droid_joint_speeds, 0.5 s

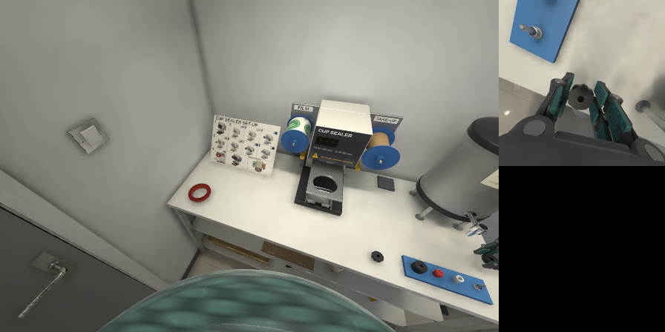R joints 103 101 55 86 87 67 -97, 433 -924 60, 0 0 -100, 99 -11 0, 39. Torso joints 772. Base. Camera 131 -58 845, 70 8 -71, 7 -100 -4

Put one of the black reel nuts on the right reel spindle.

[-0.10, 0.33, 0.37, 0.35, -0.17, 0.17, -0.09, 1.00, 0.000, 0.000, 0.000, 0.000]
